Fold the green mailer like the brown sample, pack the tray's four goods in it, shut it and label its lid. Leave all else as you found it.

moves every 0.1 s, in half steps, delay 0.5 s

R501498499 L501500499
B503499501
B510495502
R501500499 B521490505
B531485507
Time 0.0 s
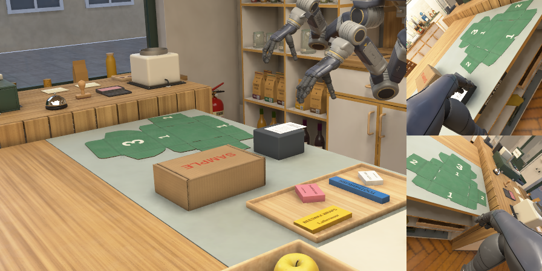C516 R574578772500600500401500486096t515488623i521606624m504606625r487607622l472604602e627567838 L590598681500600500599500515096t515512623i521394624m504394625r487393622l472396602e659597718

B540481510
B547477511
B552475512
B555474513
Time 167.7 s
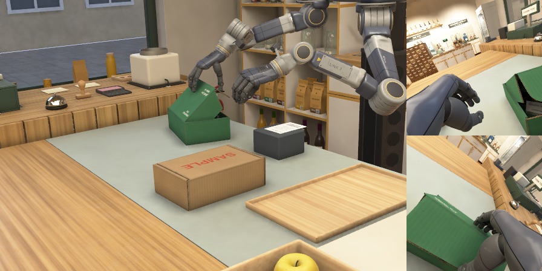C516 R499594720491600497405491472084t515498625i521597626m504597625r488595622l473593608e541560806 L526591663456588517586537536015t515469624i521439625m504439625r487439622l472437610e640594652

R496514502497502506500t501506500i500498500 L500494497491514497500m500499500
R503514506496502513500t501506500i500497500m500498500r500498500l500499501
R507514507495500517500t501507500i500496500m500498500r500497500l500498501 Lt500501500
R514518508494500519500i500495500m500497500l500497501e506520522
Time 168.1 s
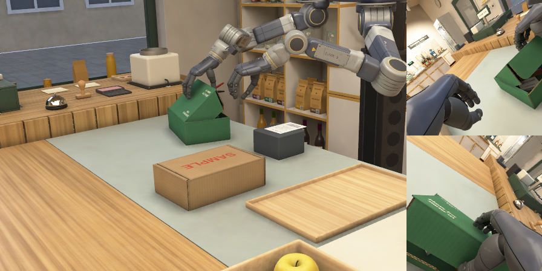C516 R493599718494600499404494471080t515500625i520594626m504595625r488592622l473593608e541561803 L525586657472596509595529490008t516464623i521442625m504440625r487439622l472437610e637575639

R522522509495500520500i500496500e508522524
R520516508496500516500t500501500i500498500m500499500r500499500l500501500e508520518
R514510505496500507500t500498500i500501500m500501500r500501500l500503499 L502496504
Rt500496500i500502500m500502500r500503500l500504499
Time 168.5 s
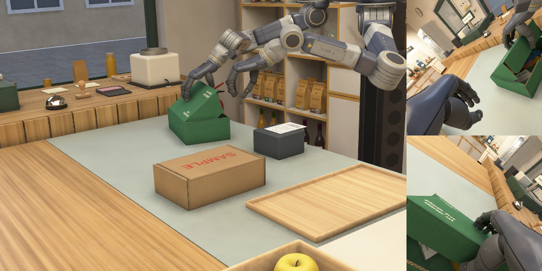C516 R492602718488599497405488472076t515502625i521593625m504594625r488590622l473592608e542563803 L525585655475597506594526478012t515467624i521439625m504440625r487439622l472437610e634570637

R504504501m500502500l500503499
R501504501501500496500
hold
R499504501501500496500i500499501
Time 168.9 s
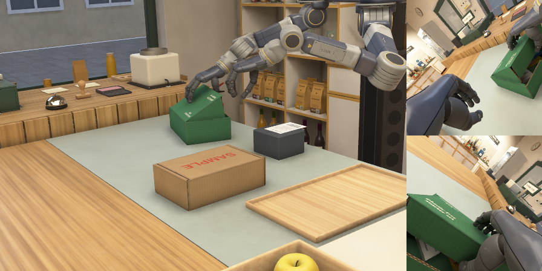C516 R495605719475597493407475472076t516503624i521594625m504594625r488590622l473591609e543568808 L524585655475597506594526478013t515467624i521439625m504439625r487439622l472437610e634570637

R499506501501500493500t499503501m500499500
R501506501503500491500t499504501
R503506503503500491500i500497501
R504506504502500489500t499503501i500498501m500498501l500502499
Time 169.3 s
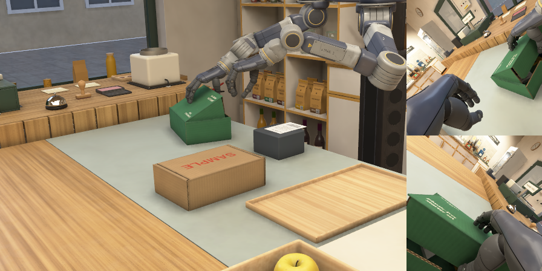C516 R495606719476597493407475472084t516497624i521597625m504597625r488593622l473594607e543568809 L525585656475597506594526478013t515467624i521439625m504439625r487439622l472437610e633570637

R507504504504500487500t500504501i500497501l500499501
R511504505505500483500t500502500i500499500m500499500l500499500
R516510507506500479500t501500500i500499500m500499500r500501500l500501500
R516516507504500481500t500498500i500501500m500499500
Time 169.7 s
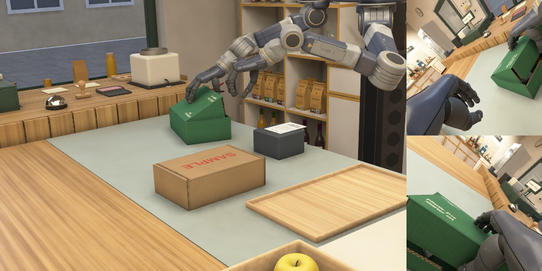C516 R496606719480598494406479472086t515497624i520598625m504598624r487594621l473594607e543568808 L525585656475597506594526478013t515467624i521439625m504439625r487439622l472437610e633570637

R514522505504500487500
R513504504503502491500i500499500m500498500l500501500
R514476505e494482497
R536470512m500497500e495484511
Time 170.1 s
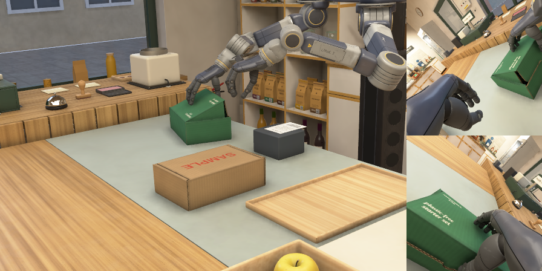C516 R497606719488599497405488471087t515498625i521600625m504600624r488594621l473593608e543567807 L524585656475597506594526478013t515467624i521439625m504439625r487439622l472437610e633570637

R560482521500500500500m500499501r500504500l500504498
R554506518499500501500i500499501l499504498
R531526510
R511532505m500499500
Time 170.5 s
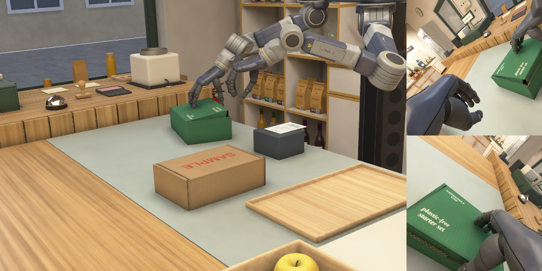C516 R500608720496600499404496472090t515495625i521600625m504601624r487595621l473596607e543567806 L524585656475597506594526478013t515467624i521439625m504439625r487439622l472437610e634570637

R503524503t500501500i501498500m500496501r500497500l500497501
R503496503501500501500t500510500i501490500m500488501r500489500l500489503
R503464503499500504500t500511500i500489500m500487501r500488500l500487502
R498452511497498509500t500510500i500490500m500488500r500488500l499489500e493480513
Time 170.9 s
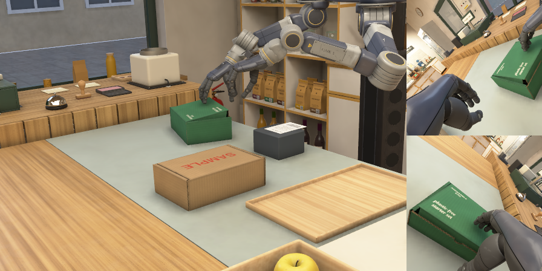C516 R510606723495600498404495472089t515495625i521599625m504599625r487598622l473596606e543567810 L525585656475597506594526478013t515467624i521439625m504439625r487439622l472437610e634570637

R491460524496496510500t500509500i500490500m500488500r500488500l499494499e497484527
R482468540495494514500t500509500i500490500m500488500r500488500l499492499e505494551
R472474556492492517500t500509500i500490500m500488500r500488500l500489500e515502569
R463476575492490520500t500509499i500488499m500487499r500488500e527508591
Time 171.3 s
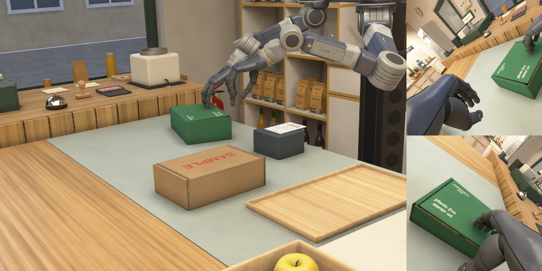C516 R511608724494600499404494472078t515500625i521593626m504593626r487592622l474587610e544569810 L524585656475597506594526478013t515467624i521439625m504439625r487439622l472437610e633570637

R458478589491488524500t500509500i500487500m500494500r500495500l500495500e542512605
R451480602488484527500t500511500i500494500m500494500r500495500l500498500e562516615
R447482609490482529500t500510500i500495500m500496500r500497500e577516616
R463486578492488520500t500506499i500496499e558510576
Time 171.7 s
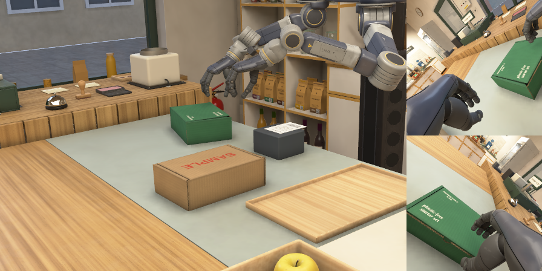C516 R507599729485599495406484469052t515512625i521580626m504578626r487577622l472576609e544566817 L524585655475597506594526478013t515467624i521439625m504439625r487439622l472437610e634570637

R487494532t500502500i500498500e524504528
R499500501499500501500t500506498i500497499m500498499e503502503
Rt500501500i500501500m501500500
Rm500501500
